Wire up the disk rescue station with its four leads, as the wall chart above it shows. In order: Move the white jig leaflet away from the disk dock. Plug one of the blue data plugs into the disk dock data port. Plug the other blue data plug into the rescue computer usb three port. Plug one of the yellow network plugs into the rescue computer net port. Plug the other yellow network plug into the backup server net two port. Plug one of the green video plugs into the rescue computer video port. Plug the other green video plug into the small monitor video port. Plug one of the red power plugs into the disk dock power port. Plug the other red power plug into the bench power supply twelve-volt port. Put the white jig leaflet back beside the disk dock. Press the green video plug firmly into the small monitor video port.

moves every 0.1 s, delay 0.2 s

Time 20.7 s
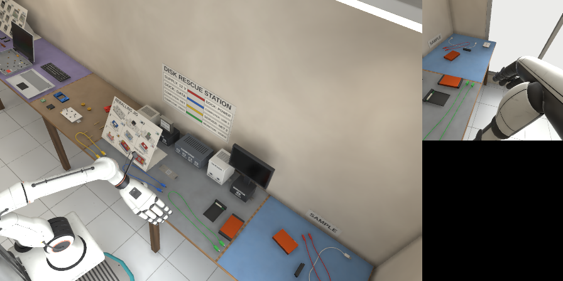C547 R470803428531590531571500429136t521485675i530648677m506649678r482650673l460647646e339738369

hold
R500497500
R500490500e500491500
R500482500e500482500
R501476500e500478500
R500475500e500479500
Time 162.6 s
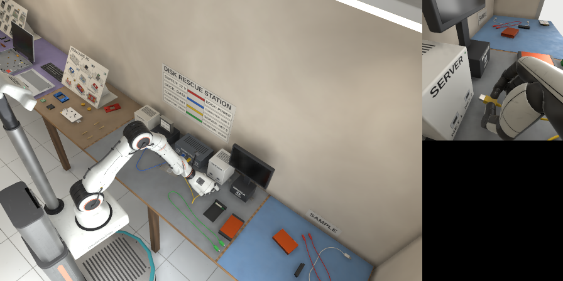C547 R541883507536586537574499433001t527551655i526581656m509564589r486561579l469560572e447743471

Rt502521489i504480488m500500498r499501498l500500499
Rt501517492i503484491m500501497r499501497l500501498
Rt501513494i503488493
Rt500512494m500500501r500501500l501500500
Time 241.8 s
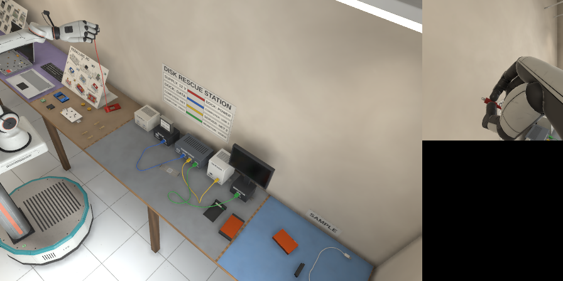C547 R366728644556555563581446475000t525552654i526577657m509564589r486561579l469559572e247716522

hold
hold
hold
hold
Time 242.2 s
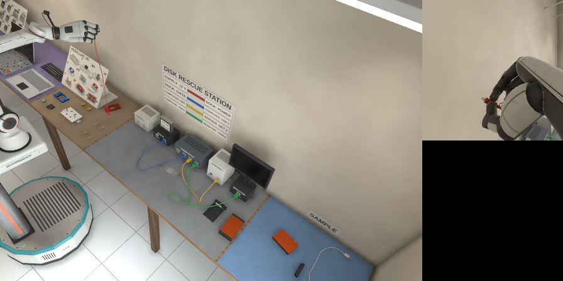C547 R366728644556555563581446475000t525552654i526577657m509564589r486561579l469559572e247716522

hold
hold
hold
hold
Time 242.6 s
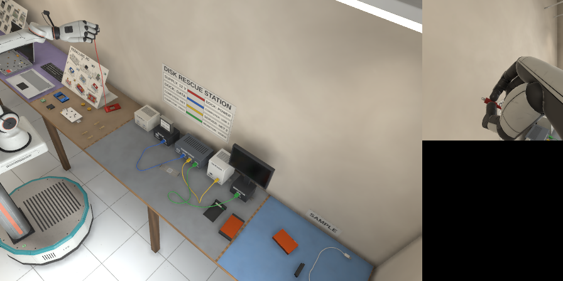C547 R366728644556555563581446475000t525552654i526577657m509564589r486561579l469559572e247716522

hold
hold
hold
hold
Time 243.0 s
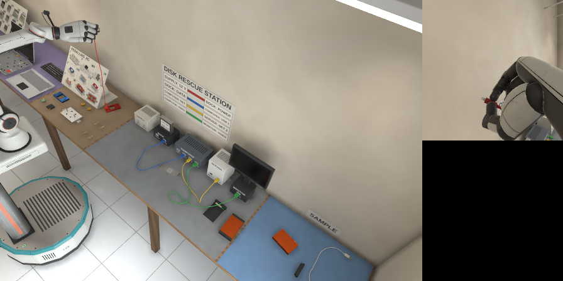C547 R366728644556555563581446475000t525552654i526577657m509564589r486561579l469559572e247716522

hold
hold
hold
hold
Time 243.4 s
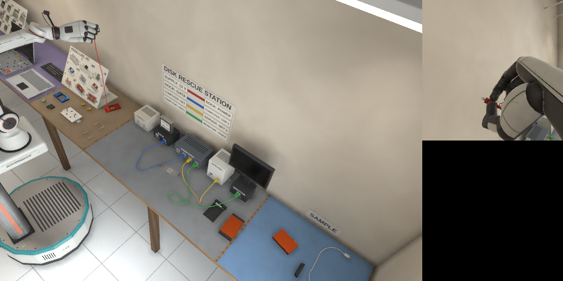C547 R366728644556555563581446475000t525552654i526577657m509564589r486561579l469559572e247716522

hold
hold
hold
Rt500513493
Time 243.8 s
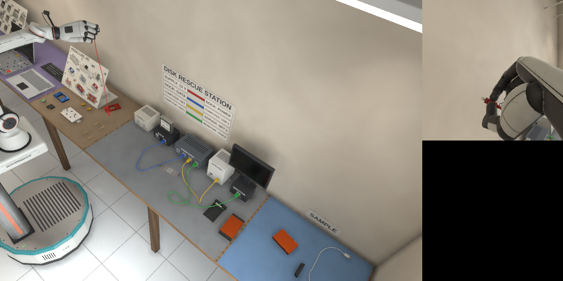C547 R366728644556555563581446475000t525552654i526577657m509564589r486561579l469559572e247716522

hold
hold
hold
hold
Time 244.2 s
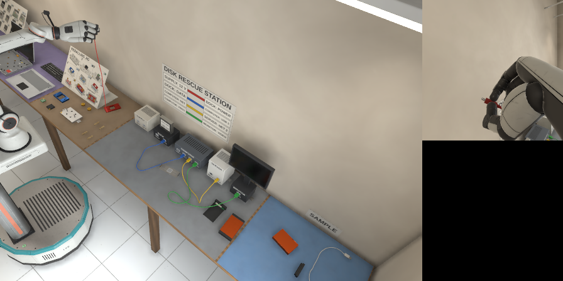C547 R366728644556555563581446475000t525552654i526577657m509564589r486561579l469559572e247716522

hold
hold
hold
hold
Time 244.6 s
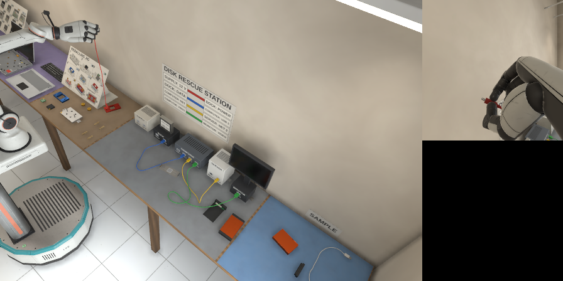C547 R366728644556555563581446475000t525552654i526577657m509564589r486561579l469559572e247716522

hold
hold
hold
hold
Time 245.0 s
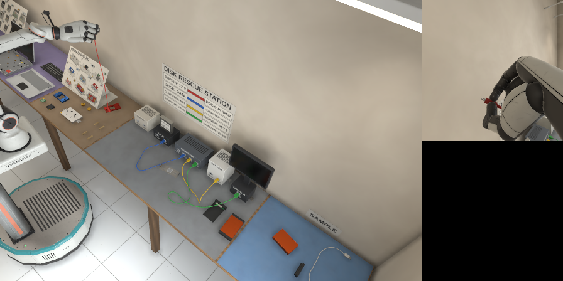C547 R366728644556555563581446475000t525552654i526577657m509564589r486561579l469559572e247716522

hold
R503501499
R507503500500501500500
R513506500500503500500
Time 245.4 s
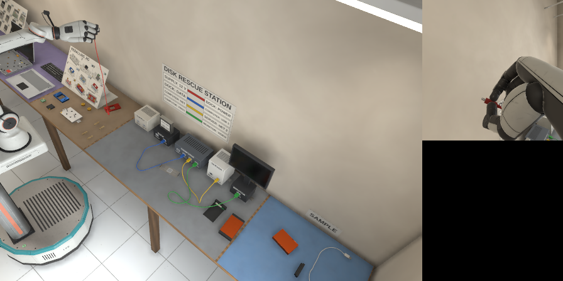C547 R366729644556555562581446475000t525552654i526577657m509564589r486561579l469559572e247716522

R517509499500504500500
R517511493500503500500
R514511487500503500500
R511511482500504500500t502516491i503487492
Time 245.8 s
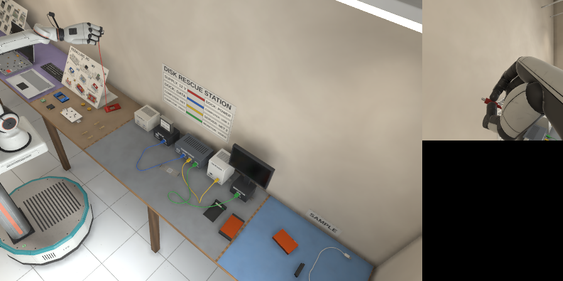C547 R373732643558555560580446472000t525552654i526577657m509564589r486561579l469559572e249715526

R511511479500505500500i503487493m500500499r500501500
R513513478500506500500t501513493i502489495
R517515477500507500500
R520518476500507500500t501514492i501488493
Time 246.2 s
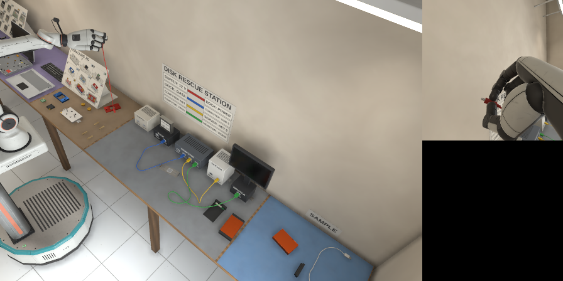C547 R379738634562555556578447466000t525552654i528577657m509564588r486561579l469559572e248715527

R521520473500507500500t501513493i501489494
R520522468500508500500t501515491i501486492m500500501
R517523463500508501500t502518489i502484490
R513524459500506502500t503521488i504481489
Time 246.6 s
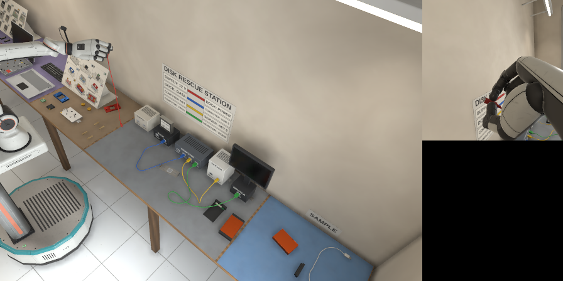C547 R388747622567555550574447459000t524552654i526577657m509564588r486562579l469559572e248715529

R510525457500505503500t504523486i505479486
R509526458500505503500t504526484i504477484
R509527460500506503500t504527483i505476483
R510529461500506504500
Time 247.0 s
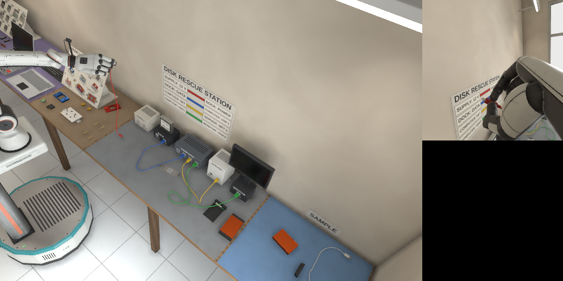C547 R393758604568557545573450453000t524552654i526577657m509564589r486562579l469559572e244715529

R511530463500505504500
R513532466500504505500
R515535468500503506500
R516536471500502506500
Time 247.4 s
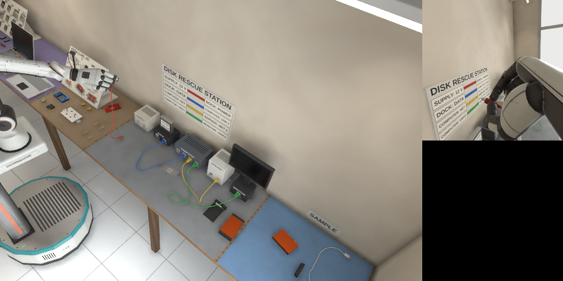C547 R398770590568561541572454449000t524552654i527577657m509564589r486562579l469559572e243715531

R515538474500502506500
R516541477500502507500
R516541482501502507500
R517542486501502507500
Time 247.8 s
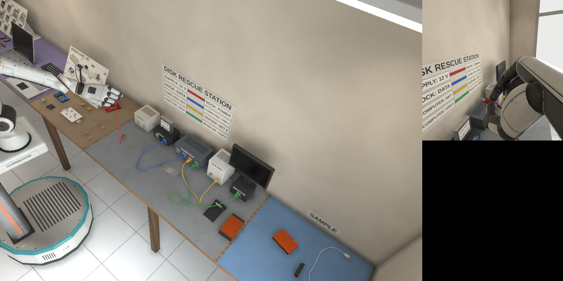C547 R405789577561568540576463447000t524552654i527577657m509564589r486562579l469559572e252714538

R519543490500501506500
R520543494500501506500
R520544496501501506500
R521546499501502506500
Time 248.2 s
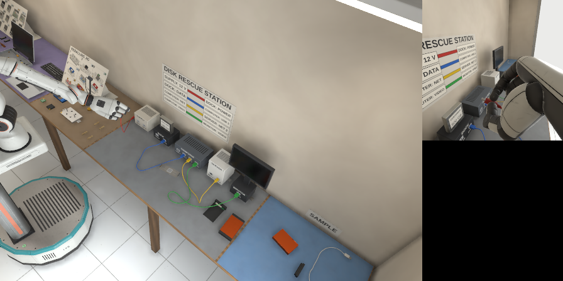C547 R413808572554573541579472445000t524552654i527577657m509564589r486562579l469559572e268714542

R521547501501502507500
R519545504500501506500
R519547505500501506500
R519548508501501506500
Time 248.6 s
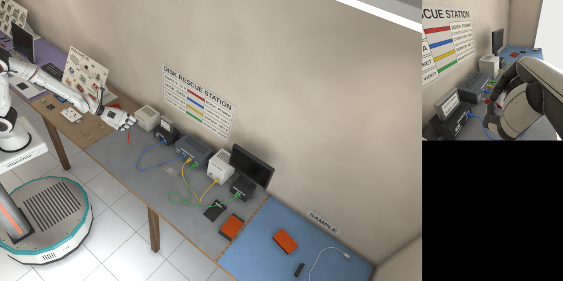C547 R422829572547578541581481444000t524552654i527577657m509564589r486562579l469559572e288718546

R517546510501501506500
R514547509501501506500
R512548508501501506500
R510550507500501506500
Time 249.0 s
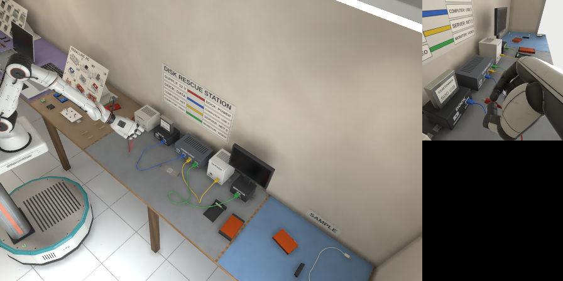C547 R428848575540582542581489443000t524552654i527577657m509564589r486562579l469559572e302725549

R510548507500501506500
R510542508501501505500
R511536511501501503500
R513526516
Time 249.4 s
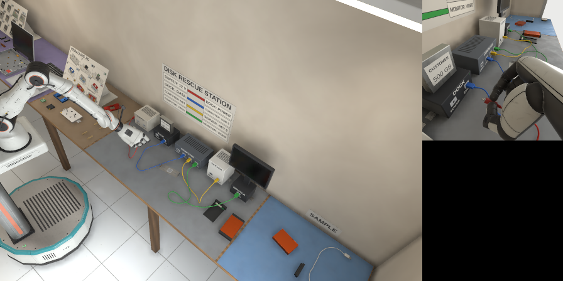C547 R433872579531585542581499442000t524552654i527577657m509564589r486562579l469559572e321740554

R514517519499500500500
R513510518
R509505513
R504502508
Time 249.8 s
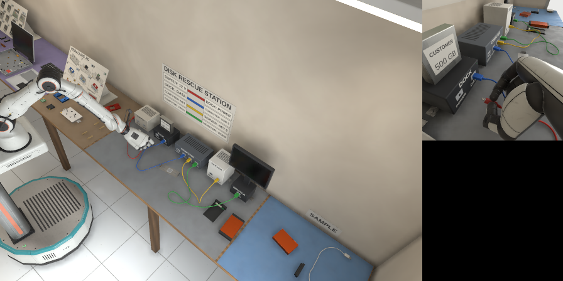C547 R439881585529586542581501442000t524552654i527577657m509564589r486562579l469559572e327747557

Rt505525485i505477485m500500499
Rt504521487i504480488m500500498r499501498l500501499
Rt503517490i503484491m500501497r499501497l500501498
Rt503513493i502489494
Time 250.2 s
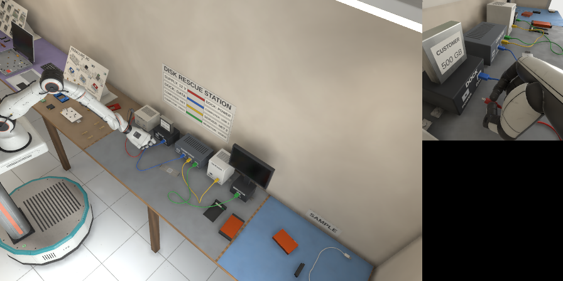C547 R441883587530586542581500442000t524552654i526577657m509564589r486562579l469559572e328750559

Rt503512493m499500500r500500499l501500500
R499498501t502512493m500499502r500500501
hold
hold
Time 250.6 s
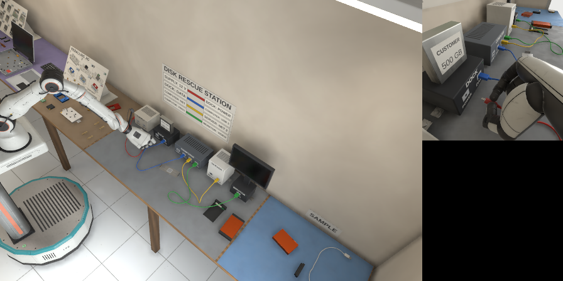C547 R441883588530586542581500442000t525552654i526577657m509565587r485562577l468560570e328750559

Rr500500501l501499501
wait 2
R495495495501502499500
R490489490501503499500
R483480482501505498500
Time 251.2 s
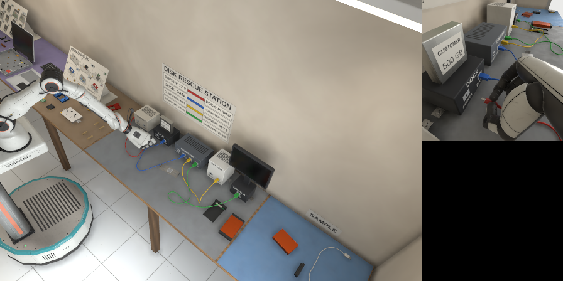C547 R440882587531585542580500441000t525552654i526577657m509564588r486562579l469559572e328749559

R477473475501508498500t503516491i503487492m500500501
R473470469502509498500t503514492i503488493
R473468466502509498500t503517491i503485491
R474469463502510497500t503519489i502483489
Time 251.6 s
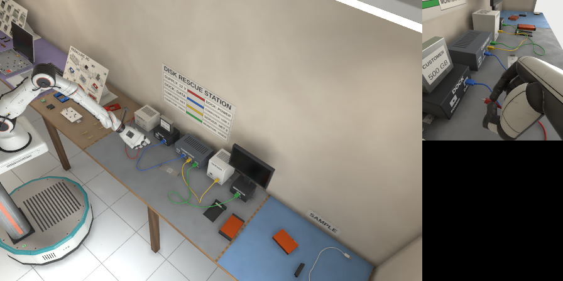C547 R433873579537584540575499434000t525552654i527577657m509564589r486562579l469559572e322742557

R477470462501510497500t503522488i502480487
R478471461501510498500t503524486i502478485
R478469459502510498500t505527484i505476484
R477470460502510498500
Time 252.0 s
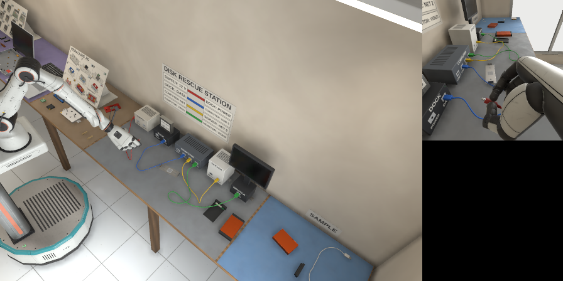C547 R422858560548580536562497422000t525552654i526577657m509564589r486562579l469559572e306727549

R478470460502510498500
R479471461501510498500
R479471461501510498500
R478470461502510497500
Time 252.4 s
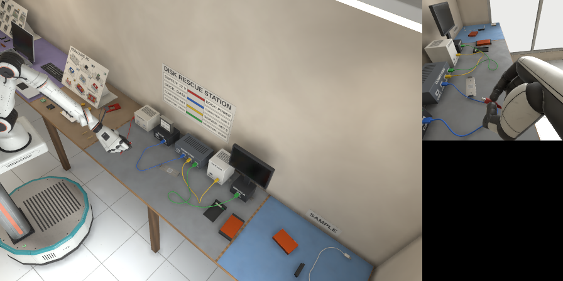C547 R414844542556577530550498413000t525552654i526577657m509564589r486562579l469559572e291720543

R478470461502510497500
R478470460501511497500
R479470460501511498500
R480472463501510498500
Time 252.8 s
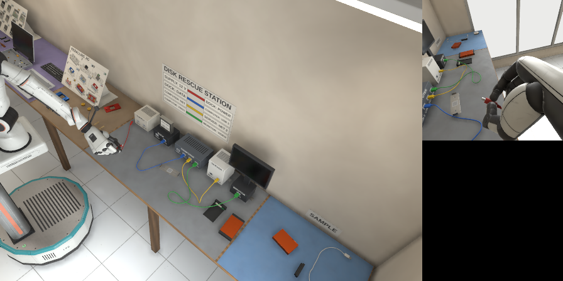C547 R405831524564573524536499407000t525552654i526577657m509564589r486562579l469559572e275715540

R482474467501509498500
R487481476501507499500
R493488485500504499500
R499497499499501500500
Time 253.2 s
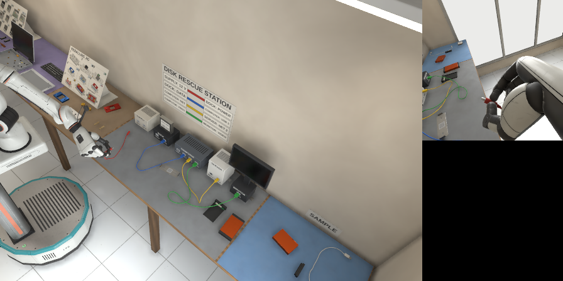C547 R397820509569571517524500403000t525552654i526577657m509564589r486562579l469559572e262713539

R504505512499498501500t504525485i505477485
R509511526499495502500t504523487i505480487m500500499
R513516536498492503500t503519489i503483490m500501498r500501498l500501499
R515518543498491503500t503515492i503487493m500501497
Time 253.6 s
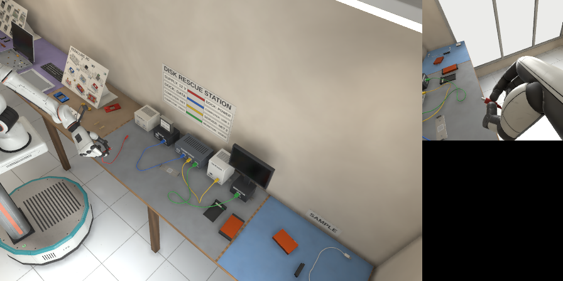C547 R399822514567572518526500404000t525552654i526577657m509564589r486562579l469559572e264713540

R516520546498490503500i502487492m500500499
R516520547499489503500t503518490i501484490m500499501r499499500l501499501
R516520546499489503500t503520488i502481488m500499502r499499501
R516522544499490503500t504523486i505479486
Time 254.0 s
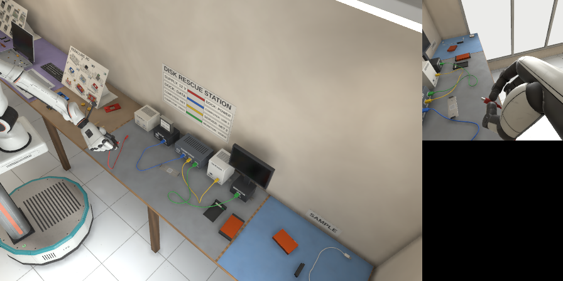C547 R405831534560576525540498408000t525552654i526577657m509565587r486562578l468560571e275715541

R518523543499490502500t504526484i505477484
R520526541499489502500t504527484i505476484
R521528538499489503500
R522531535499490503500
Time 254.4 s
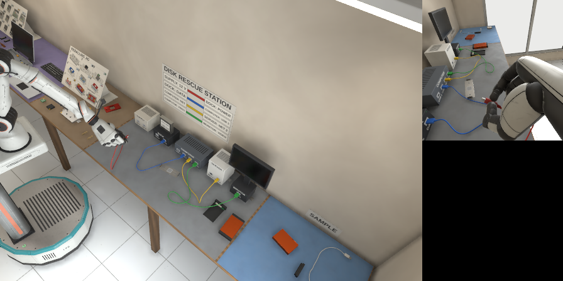C547 R412842553553579531553497415000t525552654i527577657m509564588r485561579l468559572e289719546

R524533533499490503500
R525535530499490503500
R526536527499489503500
R525536525499490502500
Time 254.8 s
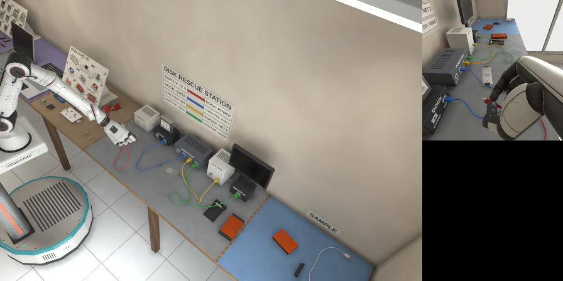C547 R421855567544582535564498423000t525552654i527577657m509564588r485561579l468559572e301725550

R525536524499491502500
R523531523499492502500
R521525522499494501500
R520519521
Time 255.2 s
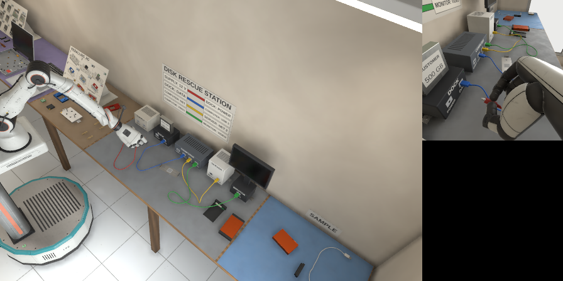C547 R433873580534585539576500435000t525552654i527577657m509564588r485561579l468559572e320740556

R518514520
R514509516
R510506512
R505502505
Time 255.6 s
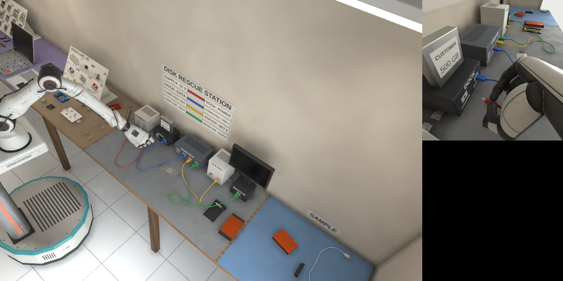C547 R440881589532586540577500437000t525552654i527577657m509564588r485561579l468559572e327749561

Rt504525484i505477484
R500498500t504521487i504480487m500501499r500501499l500501499
Rt503517490i503484490m500501497r500502498l500501498
R500498500500500500500t502513493i502488494m500501498
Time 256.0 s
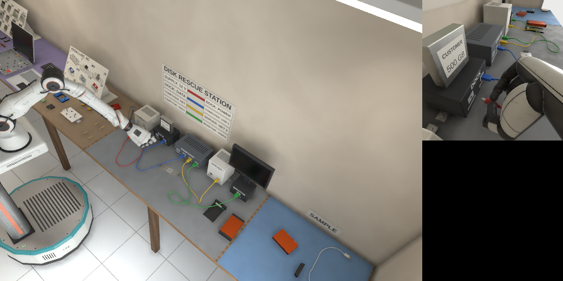C547 R442882590533586540577500436000t525552654i526577657m509564588r485561579l468560572e328751562

R501498501497500502500t502512493i501489494m500499500r500500499l501500500
R502497503494500505500m500499502r500499501l501499501
R503498505493500506500t503513493i503488493l501499502
R503498505493500506500t503514492i503487492
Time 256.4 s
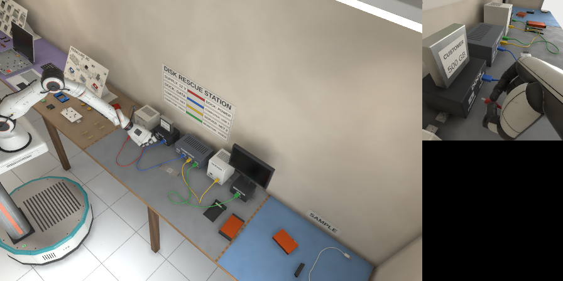C547 R442882591530588536577500436000t525552654i526577657m509564587r486562578l468560570e328751563

R502498505492500507500t503516491i503486491m500500501
R503498505491500508500t502514492i501487492
R504498506490500508500t502517491i501484491
R503499506493500506500t503520489i503482488
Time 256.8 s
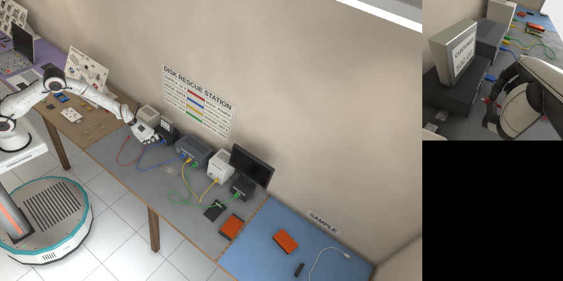C547 R444882592520595525577500436000t526552654i528577657m509564588r486562579l468559572e329754567

R501499504t504523487i504479487
R501499503t504525485i504477484
R502499503t504526484i505476484
R502499503t504523487i505480487m500500499l501501500
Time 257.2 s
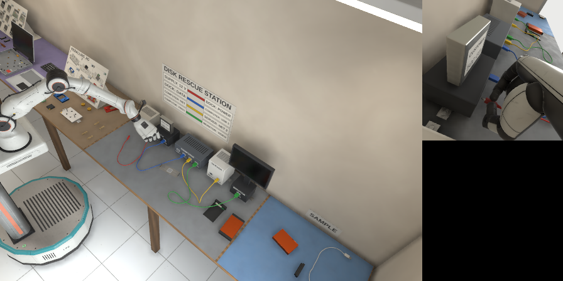C547 R445882594515597519577500436000t525552654i526577657m509564589r486562579l468559572e330757569

R503498503t503519490i503483490m500501497r500501498l500501498
R502498503t503514493i503487493
Rt503516492i503486492m499500500r500500499l501500500
Rt503518489i502483489m500499502r500500501
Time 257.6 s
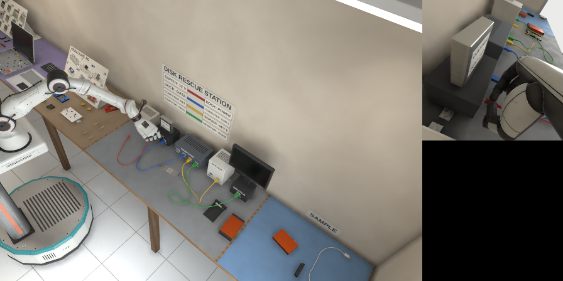C547 R446882595515597519577500436000t525552654i528577657m509565586r486562577l468560570e330758569

Rt504521488i502480487l501499502
Rt504524485i502477484
Rt505526485i505477484m500500501r499499501
R501498501500501500500t505527484i505476483
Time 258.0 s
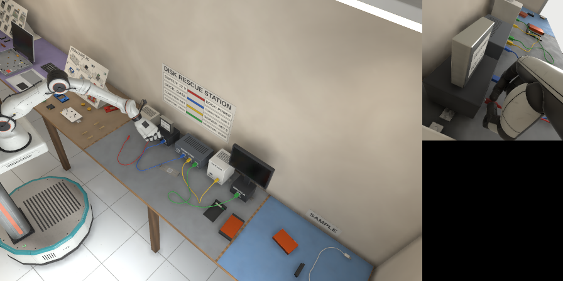C547 R446882595515597519577500436000t525552654i526577657m509564588r486562579l468559572e330758569

R502498503500504500500
R503498504500506500500
R505497506500507499500
R506497507500507499500
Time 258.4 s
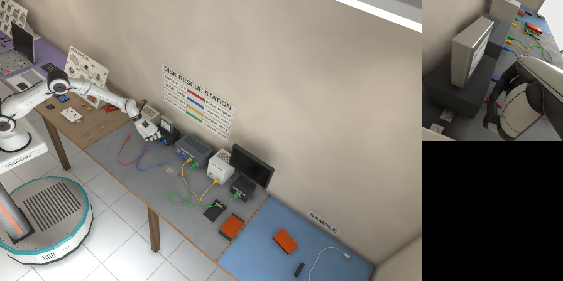C547 R446882596516597518574500433000t525552654i527577657m509564589r485561579l468559572e331760571

R506497508500505500500
R506497508500503500500t505526485i505474482
hold
R504497505
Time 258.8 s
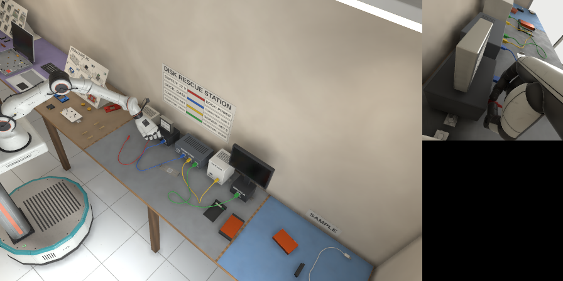C547 R447882597517597516569500427000t523552654i527577657m509564589r485561579l468559572e331762573

hold
hold
R502498501501495499500
R501498499501490499500
R500498498500493500500
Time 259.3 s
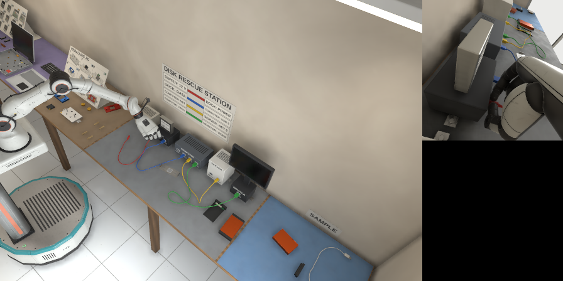C547 R447882597517597516569500428000t522552654i526577657m509564589r485561579l468559572e331761572

R499497498
hold
hold
R498498498
